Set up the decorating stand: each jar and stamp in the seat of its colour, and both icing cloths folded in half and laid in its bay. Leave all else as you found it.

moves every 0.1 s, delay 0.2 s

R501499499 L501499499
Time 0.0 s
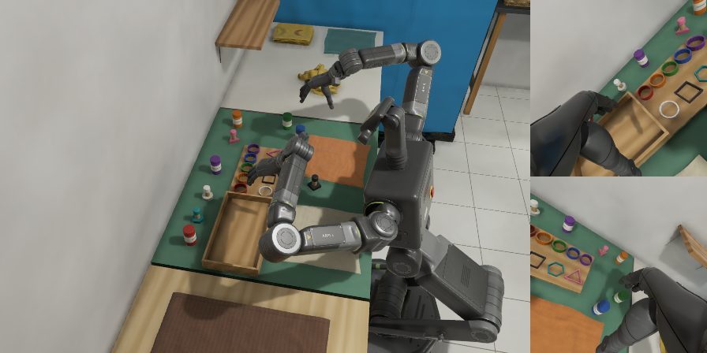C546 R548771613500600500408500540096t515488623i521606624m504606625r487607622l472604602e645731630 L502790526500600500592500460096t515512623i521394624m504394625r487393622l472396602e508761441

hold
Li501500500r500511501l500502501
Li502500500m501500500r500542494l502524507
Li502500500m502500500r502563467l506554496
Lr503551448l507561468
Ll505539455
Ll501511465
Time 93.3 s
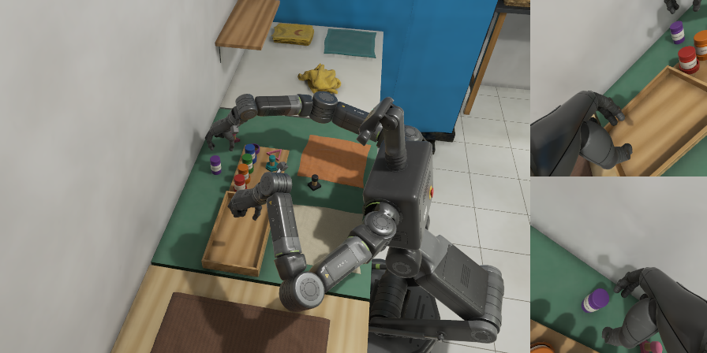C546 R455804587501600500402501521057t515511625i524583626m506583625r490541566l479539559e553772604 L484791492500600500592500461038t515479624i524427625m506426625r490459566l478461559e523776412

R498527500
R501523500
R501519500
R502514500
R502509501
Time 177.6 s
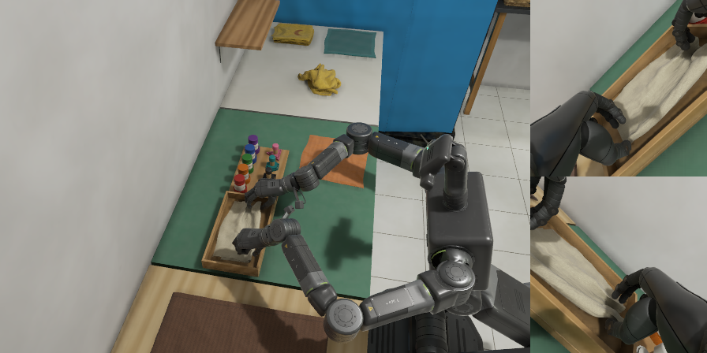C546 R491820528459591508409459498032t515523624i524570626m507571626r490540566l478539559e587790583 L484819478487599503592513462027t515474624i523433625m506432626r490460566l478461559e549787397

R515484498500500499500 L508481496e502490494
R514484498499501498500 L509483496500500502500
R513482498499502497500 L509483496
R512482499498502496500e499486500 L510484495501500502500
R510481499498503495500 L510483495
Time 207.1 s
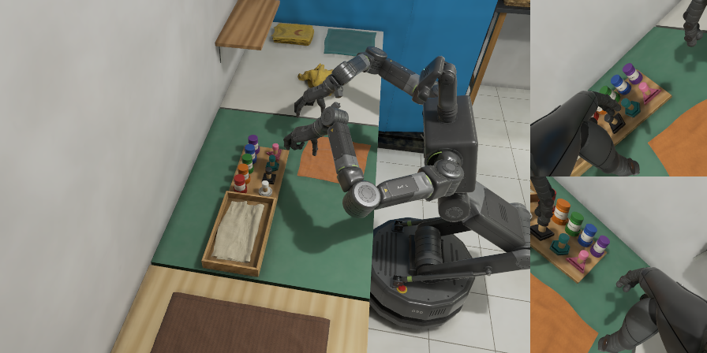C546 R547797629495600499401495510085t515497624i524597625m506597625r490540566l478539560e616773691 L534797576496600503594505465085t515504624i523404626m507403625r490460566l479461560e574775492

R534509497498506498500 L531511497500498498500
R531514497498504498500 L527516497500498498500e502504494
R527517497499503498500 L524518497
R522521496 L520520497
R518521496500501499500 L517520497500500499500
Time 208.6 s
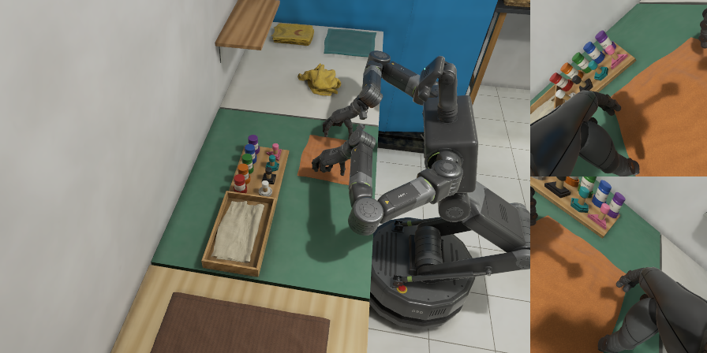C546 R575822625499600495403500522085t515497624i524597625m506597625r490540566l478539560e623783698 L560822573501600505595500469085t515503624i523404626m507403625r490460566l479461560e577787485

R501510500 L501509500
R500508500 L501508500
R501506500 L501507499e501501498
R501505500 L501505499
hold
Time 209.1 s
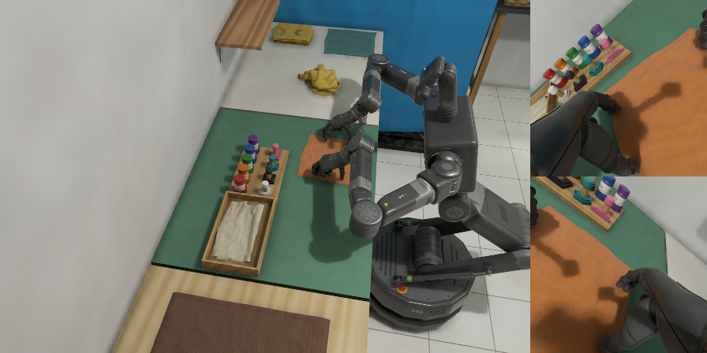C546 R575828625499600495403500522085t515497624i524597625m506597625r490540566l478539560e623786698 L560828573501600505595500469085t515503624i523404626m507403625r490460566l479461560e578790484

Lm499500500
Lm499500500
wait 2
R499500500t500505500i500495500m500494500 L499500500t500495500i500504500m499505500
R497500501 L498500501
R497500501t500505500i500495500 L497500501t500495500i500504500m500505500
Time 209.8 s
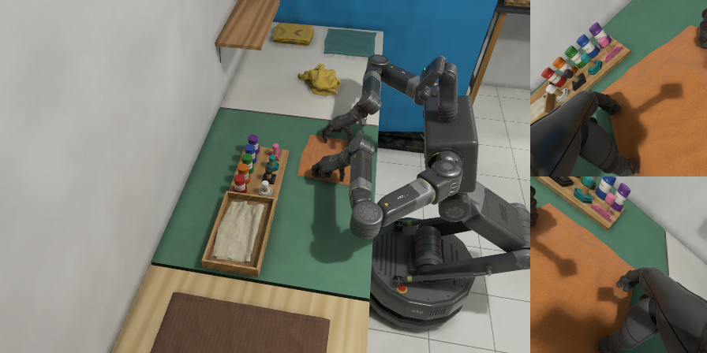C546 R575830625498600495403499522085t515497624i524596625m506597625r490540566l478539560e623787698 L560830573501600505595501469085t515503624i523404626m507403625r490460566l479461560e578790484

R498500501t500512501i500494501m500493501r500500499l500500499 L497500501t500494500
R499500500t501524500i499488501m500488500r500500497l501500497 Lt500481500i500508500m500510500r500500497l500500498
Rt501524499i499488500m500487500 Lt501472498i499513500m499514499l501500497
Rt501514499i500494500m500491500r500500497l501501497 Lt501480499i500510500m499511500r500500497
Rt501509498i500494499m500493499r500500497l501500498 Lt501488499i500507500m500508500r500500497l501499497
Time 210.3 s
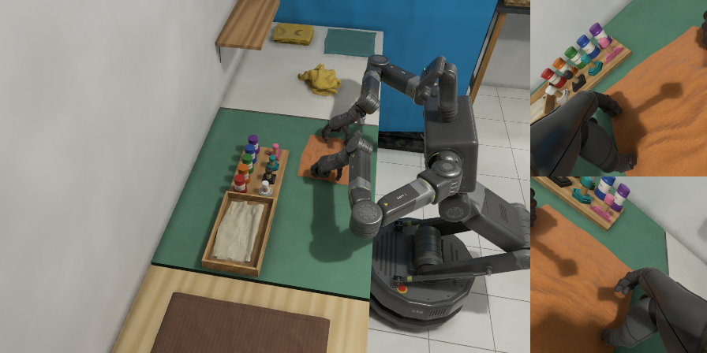C546 R574829626498600495403499522065t515508625i524586626m506590625r490540565l479539558e623787698 L559830573501600505595501469070t515494624i523410626m507409625r490460566l479461559e577790484

Rt500504499i500494499m500493500l500500498 Lt500497499i500507499m500507500r500500497
Rt500502499i500495499r500500497l500500498 Lt499500500r500500497l500500498
Rt499499500l500500498 Lt499502500r500500497l500500498
Rm500495500r499501499l500501499 Lm500504500r500499498l500499498
Rt499492501i501505500m499500500r500500503l500499503 Lt500503500i501500500r500499500l500499499
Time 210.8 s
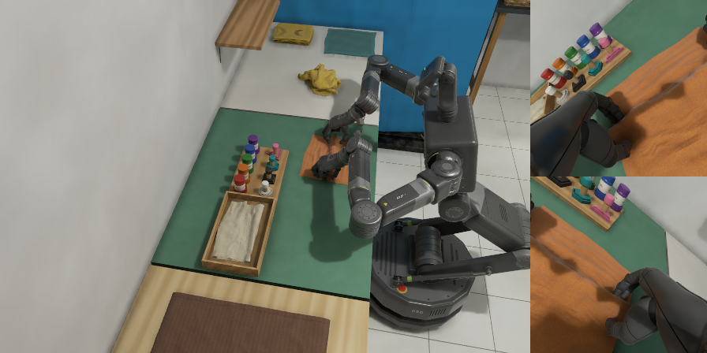C546 R573829626498600495403499522038t516523623i523574625m507579625r491540560l479540554e623787698 L559830574501600505595501469036t516475623i523425625m506422624r490460560l479460555e577790484

R501501500t500487501i501510501m500507501l500499503 L500500500t500505501i501498501m500501501l500500501
R499501501t500488500i500510500m500508500 L499500500t500510501i501493501m500496501r500500502l500501504
R497501501t500491500i500506500m500509500r500500502l500500502 L498500501t500513501i500490501m500492501r500501506l500501503
R497501501t500493500m500509501r500500502 L498501501t500512501i500492500m500491501
R498500501t500494500m500508501l500500502 L498501501t500511500m500491500r500500504l500500502
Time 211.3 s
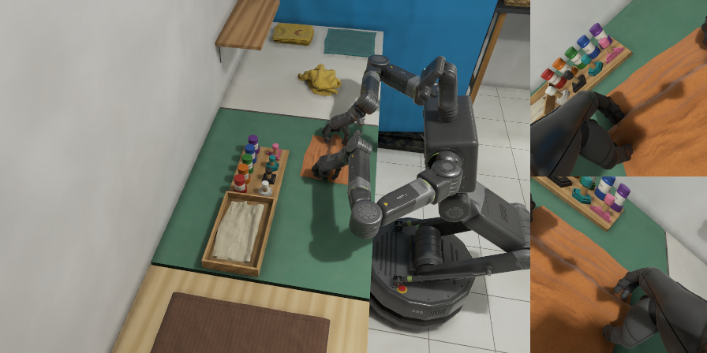C546 R573830626498600495403500522055t515512624i524584625m506581625r491540562l479539556e623787698 L558830574501600505595501469045t515482624i524421626m506423625r490459561l478460556e577790484

Rm500507501r500500502l500500502 Lm500492500
Lt500508499m500493500
Rt500501500m499507501 Lm500494501l500500501
Rt500502500 Lt500505500
Rt500503500
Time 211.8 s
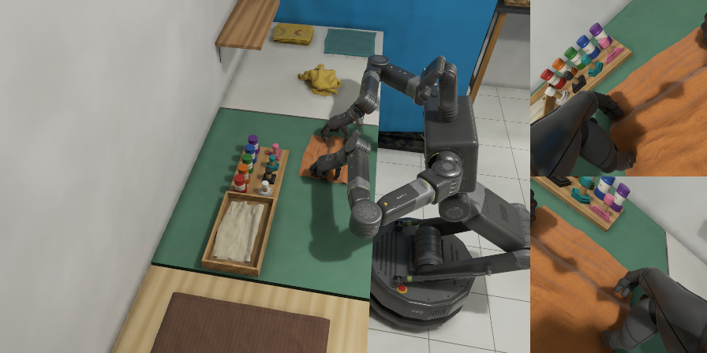C546 R572830626498600495403500522063t515506624i524585625m506585624r491540565l478539559e623787698 L558830574501600505595500469061t515491624i524415626m506415625r490459566l478460558e577790485

Rt500502500m500505501 Lt500498500l501500501
Lt500493501i500501500m500500501
Rm500505502 Lt500487500i499505500m500504500r500500498l501500499
Lt501481499i499508499m500508499r500500497l500500497
Rm500504502 Lt501484498
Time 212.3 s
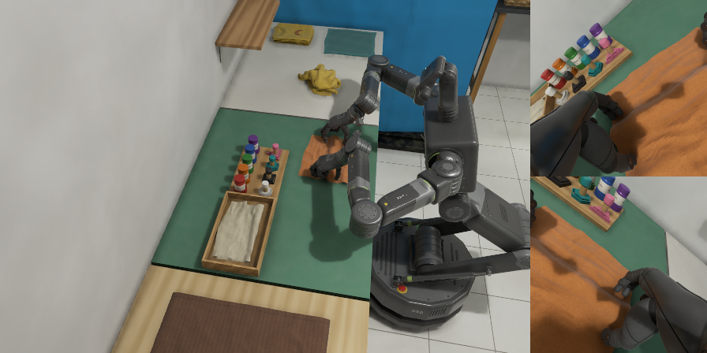C546 R572830626498600495403500522062t515508624i524585625m506586625r491540565l478539559e623787698 L558830574501600505595501469063t515493625i524415626m506415625r490459566l479460559e577790485

R500501500 Lt501489499i500504500m500507500r500500497l500500498
Li500503500m500504500r499500497l501499498
Lt500498500l501499498
L501500500m500503500r500500497l500500498
R500501500t500504500i500496500m501498500 L500500500t500497500i500502500m500504500r500499499l500500499
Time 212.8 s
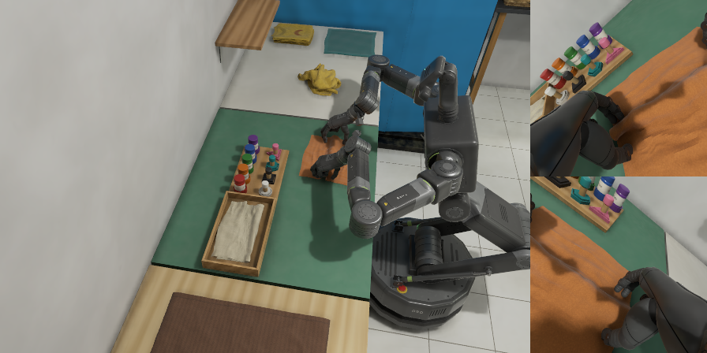C546 R572829626498600495403499522061t515509624i524585625m506585626r491540565l478539559e623787698 L558830574501600505595500469042t516480624i523423625m506422624r490460561l479460556e577790485

R498501501t500506500i500495500m500495500 L498500501t500492499i500505500m500506500r500499499
R496501501i500495500 L496500501t500489498i500506499m500507499r500499499l500499499
R495501501t500505500i500495500m500495500e500497500 L495500502t500491499i500504500r500499498l500499498
R496501501t500504500i500495500m500495500 L496500502t500497500i500502500m500503500r500499498
Rt500504500 L498499501t500502501
Rt500512498i499495499m500495499r500500499l501500499 Lm500501501r500500501l500500501
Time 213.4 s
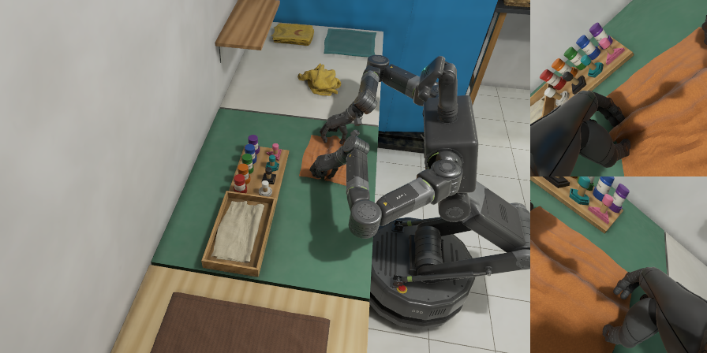C546 R570829626498600495403499522049t515514624i524579625m506579625r491540565l478539559e623787698 L556830574501600505595500469027t516472623i523430624m507430624r490458558l478459553e577790485

R500500500t501524495i499489498m500489497r500500497l501500497 Lt500502501r500500502l501501502
Rt502527493i499487497m500486496 Lr500501503l501501503
Rt501514497i500492499m500491498r500500497l501500497 Lt500502501m500499501r500501503l501501503
Rt500500501m500497501r499500497l501501498 Lr500501503
Rt499492504i500500502l501501498 Li501501501l500501502
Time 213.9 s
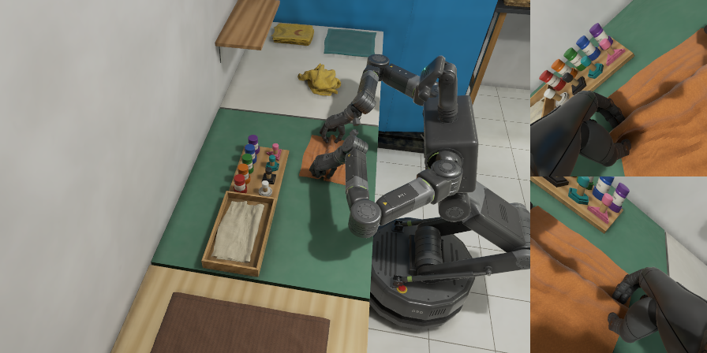C546 R570830627499600495403500522015t516536620i523566623m506567622r491540563l479539557e623787698 L555830575501600505595500469027t516473624i523431625m506432624r490458559l479460554e577790485

Rt499492503i500501501m500501502r500500497l500500498 Lr500500502
Rt499496502i500499501m500499501r500501497l500500498 Lt500499500i500502500m500501500r500500502l500500502
R499499500t500504500i500496500m500496500l500500498 L499500500t500490498i499507499m500506499r499500500l501500500
R496499501t500503500i500497500m500497500l500501498 L497500501t501481494i499511497m499510497r500499498l500499498
R495500501t500501500r500501499 L495500502t502478493i499511497m499511497r500500497
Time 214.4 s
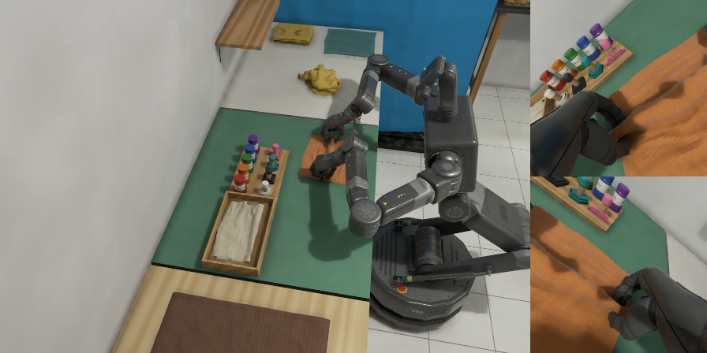C546 R570830626499600495403500522015t516534622i523564624m506564624r490540560l479540554e623787698 L555830575501600505595500469026t516473624i524431626m506432625r490459563l479461557e577790485

R495500501r500502499 L495499502t501489496m500506498r500500497l500500498
Rt499497501m500501501r500501501l500500501 Lt500500501i500502500m500501500r500500497l501499498
R499499500t500497501i501501501r500500502l500500502 Lt499505502i500500501m500499501l501499498
Rr500499503l500499503 Lt499506503m500498502r500499497l500499498
Rr500499503l501499503 Lt499505503i500499501l500500498
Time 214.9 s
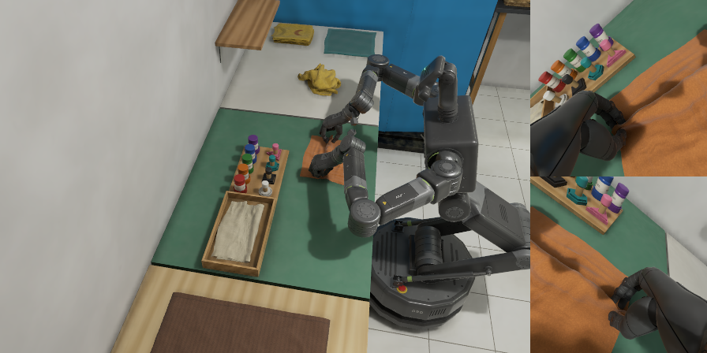C546 R568830627499600495403500522010t516535623i523560624m506560623r490542557l479541552e623787698 L553830575501600505595500469000t517457620i523441623m506442622r490459560l478460555e577790486

Rm500501501r500499503l501499503 Lt500504502r499499500l500500499
Rt500498501r500499503 Lr500500502l500501501
Rl500500502 Lt500502500m500500501r500501503l500501503
R501499500r500500502 L501498500t500503501r500501503
R501496500 L501496500m500499501r500501503l501501503
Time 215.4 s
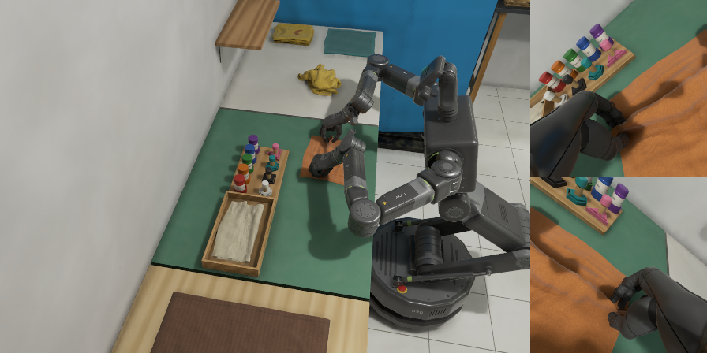C546 R567830627499600495403500522012t516533624i524561625m506560624r490541562l479539556e623787697 L553830575501600505595500469008t515463623i523440625m506441624r490458558l478459552e577790486

R501495500l500500501 L501495500r500500503
R501494500 L501494500t500501500l501500502
R501495499t499496500i500505500m500505500r500500502l500500502 L501495500t500504500i501497500m500497500r500500502l500500502
Lt500506500i501494500m500494500r500500502
Rt500497500 Lr500500502l500500502
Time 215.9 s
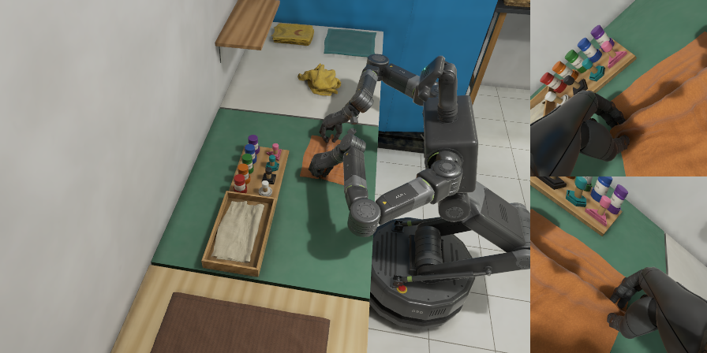C546 R567828627499600495403500522014t515532624i524561625m506561625r490541564l479539558e623786698 L553828575501600505595500469011t515466624i523440625m506440625r490459563l479461557e577789486

Ri500501500
Lr500501501
Rt500497500i500502500m500502500 Lt500503500i500497500m500497500
R502499500t500491500i500508500m500508500 L502499499t500509500i500492500m500492500
R504498500t500486500i500513500m500513500 L504498499t500514500i500487500m500487500
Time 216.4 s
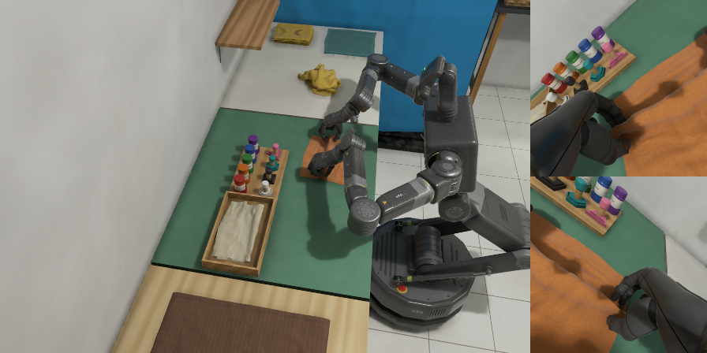C546 R567828627499600495403500522023t515528624i524566625m506566625r490541566l478539560e622786697 L553828575501600505595500469023t515472624i524434625m506434625r490460566l479461559e576789486

R505498499500500501500t500483500i500516500m500516500 L504498498501500501500t500517500i500484500m500484500
R505497499i500512500m500512500 L504497499i500488500m500488500
R504498499i500507500 L504498499m500493500
R504498499t500497500 L505498499t500503500
R504498499501500501500 L505498499
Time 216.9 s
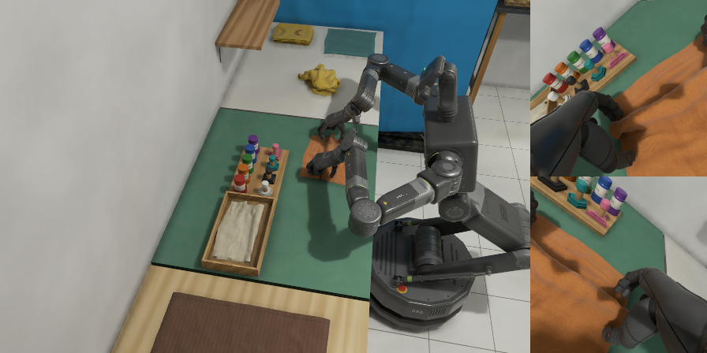C546 R569827627498600495403499522059t515510625i524584625m506584625r490541566l478539560e623786698 L554827575500600506595501469060t515490624i524416625m506416625r490460566l479461559e577789485

R505497499 L505497498500500501500
R505497499 L504497499
R505497499 L504497499
R504498499500500501500 L504498499
R504498499 L505498498500500501500
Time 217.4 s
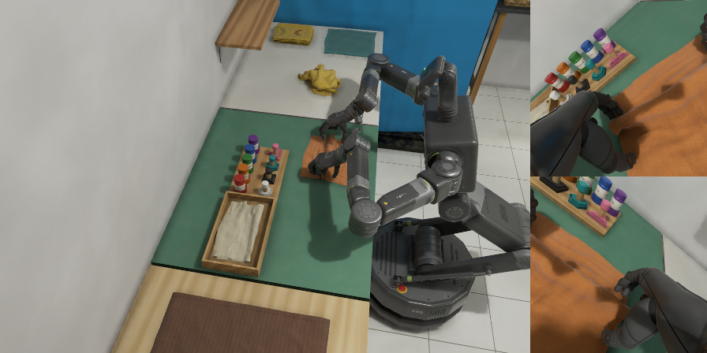C546 R571827626497600496403498522063t515508625i524585625m506585625r490541566l478539560e623785698 L556827574500600506595502469063t515492624i524415625m506414625r490460566l479461559e577789485

R505498499 L505498498
R505497499 L505497499
R504497499500500501500 L504497499
R504498499 L504497499501500501500
hold
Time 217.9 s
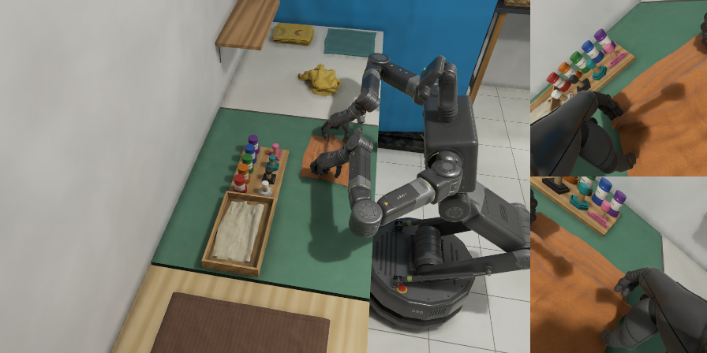C546 R572826626496600496403497522063t515508625i524585625m506585625r490541566l478539560e623785698 L558826574499600506595503469063t515492624i524415625m506414625r490460566l479461559e577789485

hold
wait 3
R500502500500500499500 L500502500499500499500
R500505500 L498506500
R500507500500500499500 L498508501
R501507500 L500508500
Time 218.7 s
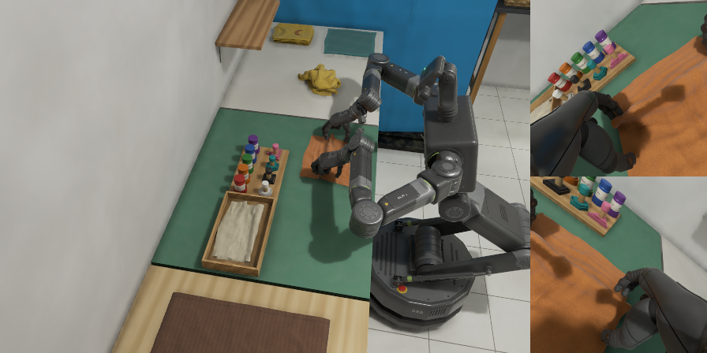C546 R573826626495600496403496522063t515508625i524585625m506585625r490541566l478539560e623785698 L558826574498600506595504469063t515492624i524415625m506414625r490460566l479461559e578789484

R501506500 L501506500
R501504500 L501504500
R501502500 L501501500
L501501500
hold
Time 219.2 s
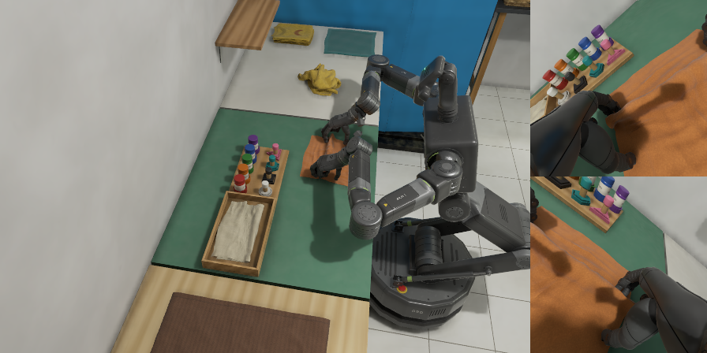C546 R573829626497600496403498522063t515507625i524585625m506585625r490541566l478539560e623787698 L558829574499600506595503469063t515493624i524415625m506414625r490460566l479461559e578791484

hold
R497501501t500506500i500494500m500495500 L498501500500500500500t500493500i500506500m500505500
R494501501t500511500i500488500m500489500 L496501501e499498500
R493501502t500508500i500497500m500498500e499498500 L495501502t500498500i500506500m500505500
R493501502t501523498i499494500m500494499r500500498l500500498 L494501502i500505500m500505500
R494501502t503536493i499489498m500489497r500500497l501500497 Lm500505500
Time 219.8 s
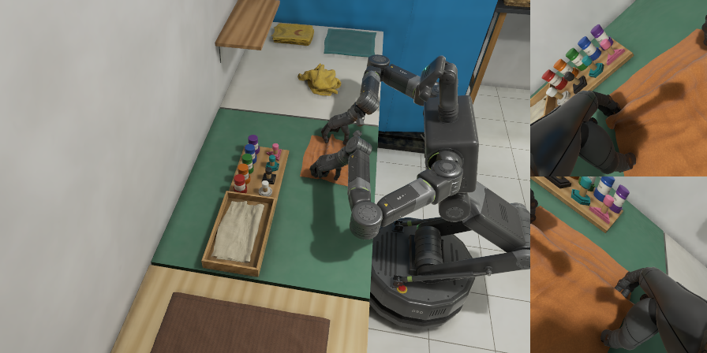C546 R572829626497600495403498522058t515507624i524580625m506581625r490541566l478539560e623787698 L557830574500600505595502469060t515493624i524419625m506417625r490460566l479461559e577791485

R497501501t503537491i499485497m499486496 Lt501485500i499504500m500504499r500500499l500500499
Rt503529491i499485496m499485496r499500497l501501497 Lt502471497i499509499m500508498r500500497l500500497
Rt498482505i501506502m500505503r499500502l500500502 Lt503460493i498514497m500513496
Rr500500502l500500502 Lt503464492i499514497m500513497r500500497l501499497
Rr500500502l500499503 Lt501483495i499511498m500510498r500500497l501499498
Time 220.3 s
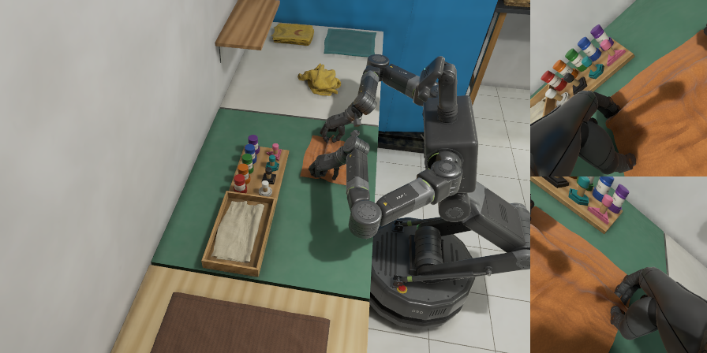C546 R570830626497600496403498522004t517545617i523563623m506565621r490541563l479540557e623787698 L556830574500600505595502469049t515489624i523427625m506425624r490460565l479461558e577790485

Rt499487502i500505501m501505502r500500502 Lt498522506i501488503m500490504r500500502l500501503
R501499500t499490501i500501500m500503501 Lt498527507i501483503m500486504r500500502l500501504
Rt500490501 Lt499523505
Rt500491500m500503500 Lt499515501m500493501r500500502
Rt500494500 Lt499512501i500499500m500496501
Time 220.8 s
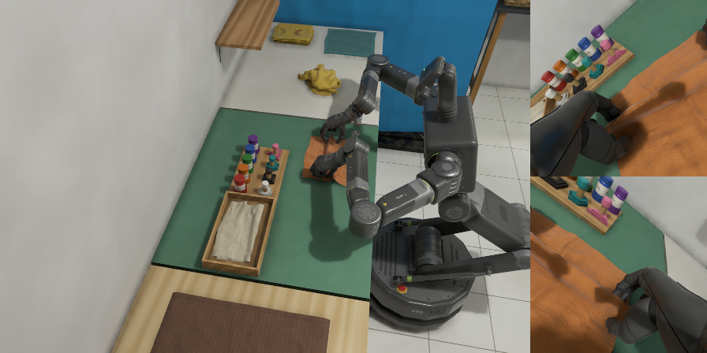C546 R570829626496600496403497522034t515524624i524574626m506573625r490540566l479539559e623787698 L555830575499600506595502469019t516467622i523434624m506433623r490460563l479461557e577790485

Lt499512501
Rm500501500 Lt500511501
Rt500498501 Lt500510501
Rm500499500
Rt500499501
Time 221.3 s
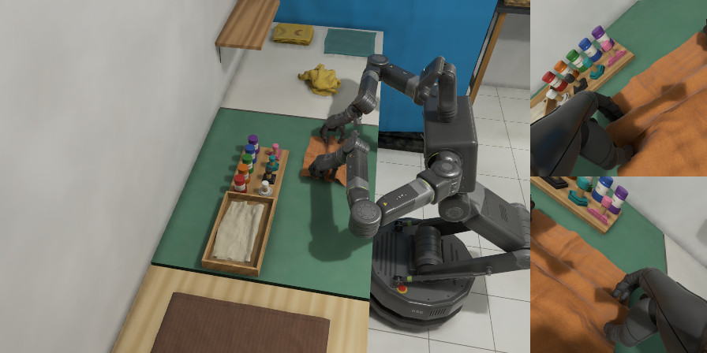C546 R570829627497600496403498522042t515517624i524573626m506576625r490540566l479539559e623787698 L555829575499600506595503469045t515483624i523423625m506422626r490460565l479461559e577790485

Lm501500500
Rt500499500m500499500 Lm500501499
R501498500t500499500 L502500500
R501496500t500499500 L502497500500501499500m500501500
R501493500t500500499 L502495500t500506500
R501491499t500502500 L501492499t500503500
R501492499t500502500 L501492499t500495500
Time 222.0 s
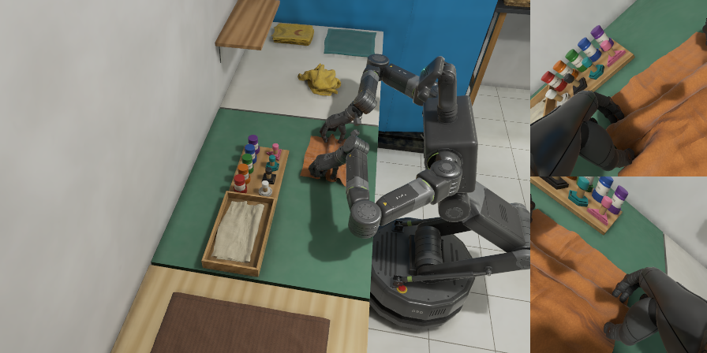C546 R570829627497600496403498522041t515517625i524573626m506574625r490540566l479539559e623786698 L556829575500600505595501469051t515488625i523423625m506423625r490460565l479461559e577790485

R500494499 L501494500t500493500
R500497500
hold
R501499500 L500499500
hold
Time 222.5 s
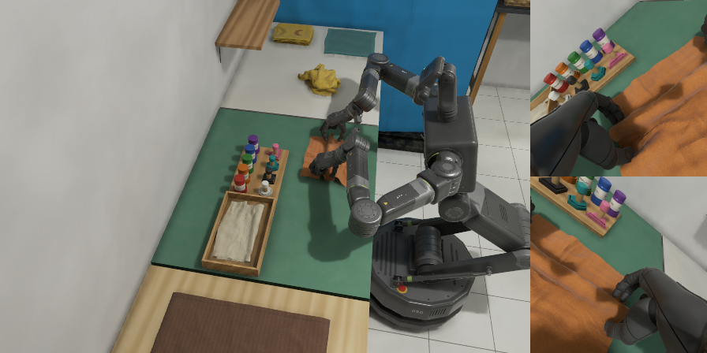C546 R570826626497600496403498522039t515519625i524573626m506574625r490540566l479539559e622785698 L556827575500600506595502469045t515483625i523423625m507423625r490460565l479461559e577789485

hold
R503499500500501502500t500496500i500504500m500504500 L503499499501500502500
R506498499500501505500 L506498497502499505500
R507500498501501508500 L507500497503499507500
R505501499501501509500 L504502498504498508500
R503504499501501507500 L502504499503499506500
R501505500 L501505500
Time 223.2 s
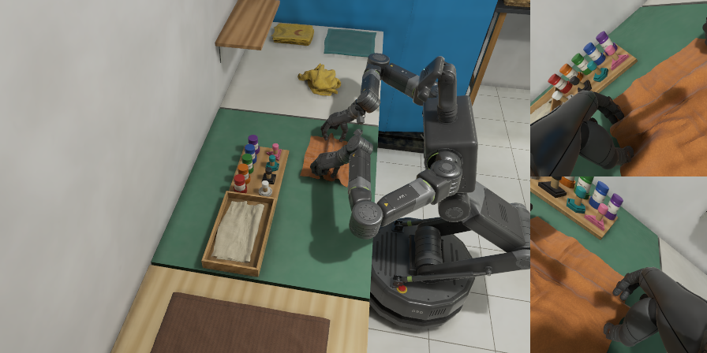C546 R571826626492600496403494523046t515516625i524577626m506577625r490540566l479539559e623786698 L556827574496600507595506469045t515483625i523423625m507423625r490460565l479461559e578790483

R501505500500500501500 L501504500
R500504500 L501503500
L501502499
hold
R500501500 L500502500
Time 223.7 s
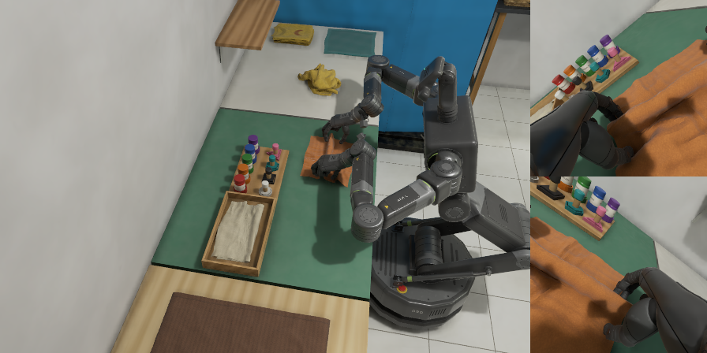C546 R571828626484599497404486524047t515516625i524577626m506578625r490540566l479539559e623788698 L557828574489599511595513471045t515483625i523423625m507423625r490460565l479461559e579792482

R499501500 L499502500
R497501501 L497502501
R494501502t500501500 L495502501t501500500
R492501503 L493503502
R491501503t501504500 L491503502t501497499
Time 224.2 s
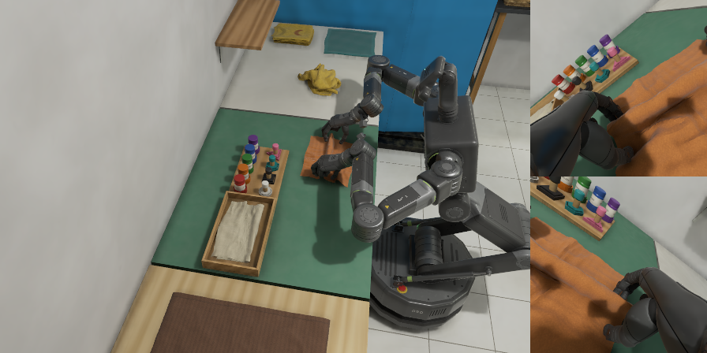C546 R571828626485599497404486524048t515514625i524577626m506578625r490540566l479539559e623788698 L556828574490599511595513471046t515484625i523423625m507423625r490460565l479461559e579792483

R490501503t501506499 L491503502t501494499
R491501503t501507499 L491503502t501490499
R492501502t500507499 L492502502t501488500
R495501501t500506500 L494502501t501486500
R497500501 L496502501t501485499
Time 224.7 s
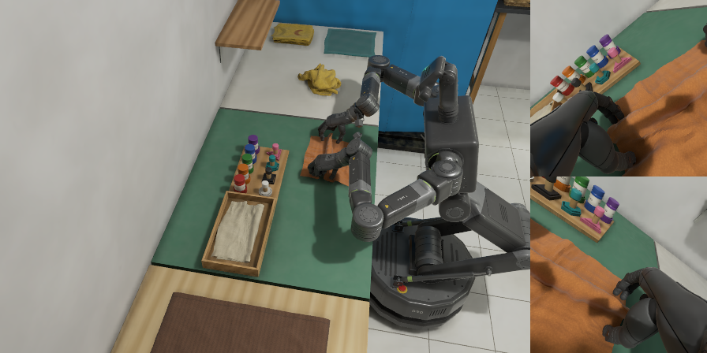C546 R567828627485599496404486524049t515513624i524577626m506578625r490540566l479539559e623788698 L554829575490599510595512471053t515491624i523423625m507423625r490460565l479461559e578792483

Rt500506500 Lt501487499
R499501501 Lt500489499
hold
Lt500495500
Lt500497500
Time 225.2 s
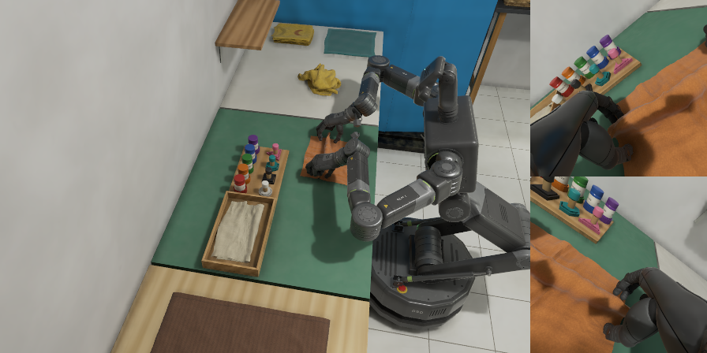C546 R565828628485599497404486524046t515516624i524577626m506578625r490540566l479539559e623788698 L552829576490599510595513471041t516479624i523423625m507423625r490460565l479461559e578792484

Lt500499500
R500500500500500500500
R500497500500500498500e499495500 L500498499499500499500t500501500
R500495500499500496500t499504500e499492499 L500495499499500496500t500501500
R503493499498500494500t499501500 L502494499498500493500t499502500
R506494498498500492500t500497500 L506493499498500492500t499504500
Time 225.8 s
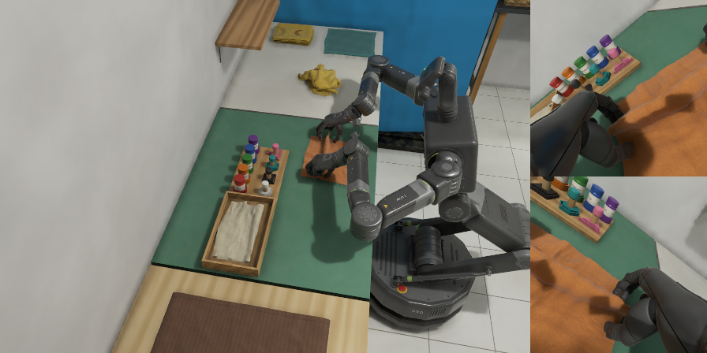C546 R565828628486599496404487524044t515518624i524577626m506578625r490540566l479539559e623788698 L552829575490599510595512471040t516478624i523423625m507423625r490460565l479461559e578792484

R508496498498500493500t500496500 L508495498498500493500
R507497498499500494500 L507497498498500495500t500503500
R505498499 L505499499499500497500
hold
hold
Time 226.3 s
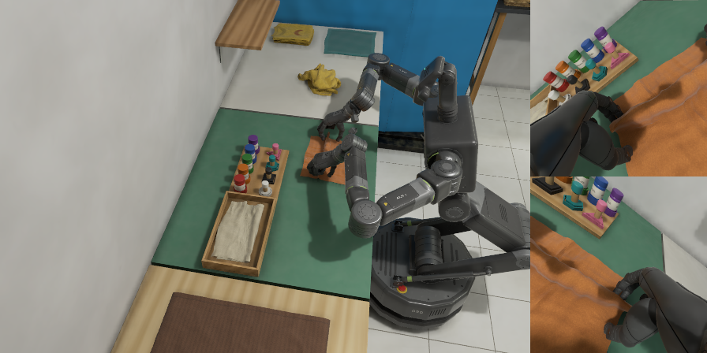C546 R568826627498600493403500524046t515516624i524577626m506578625r490540566l479539559e623785698 L554827575502600506596500470044t515482624i523423625m507423625r490460565l479461559e577790485

hold
R500501500499500497500 L500501500499500497500e498496502
R500502500498500494500 L500502500498500493500
R499503500498500492500 L499503500497500492500
R499503500498500494500 L500503500498500494500
R500504500499500496500 L500504500499500497500
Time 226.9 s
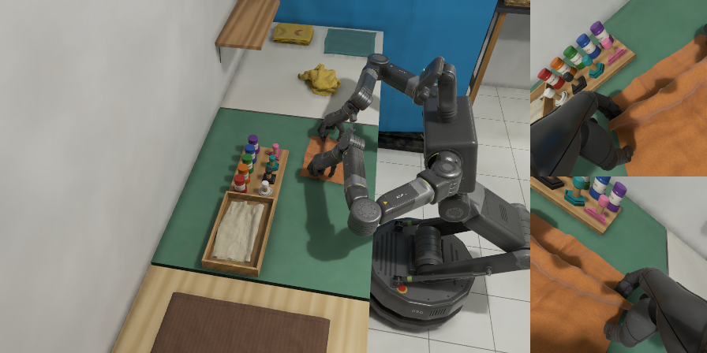C546 R568827627503600492403505524046t515516624i524577626m506578625r490540566l479539559e622785698 L554828575508600505595494471044t515482624i523423625m507423625r490460565l479461559e576788486

R501503500 L501503500
R501501499 L501502499
R501501499
R502501499
R504501499 L503502499
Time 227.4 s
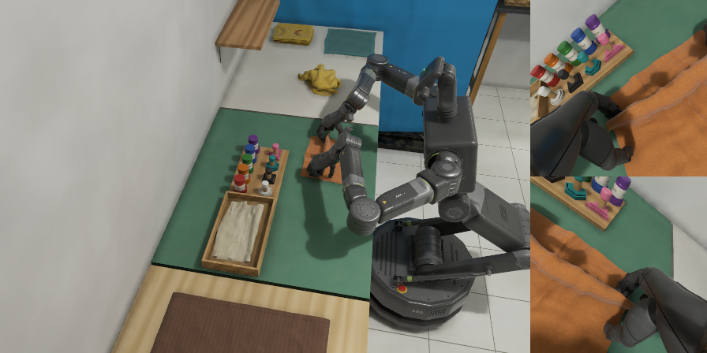C546 R568829627508599491404510524046t515516624i524577626m506578625r490540566l479539559e622786697 L554829575512599504595490471044t515482624i523423625m507424625r490460565l479461559e576789487

R507501498 L505501499
R509501498 L507501498
R511501497m500497500 L509501497m499501500
R513501497 L510502497
R513501496m500495500 L510502497m499504500
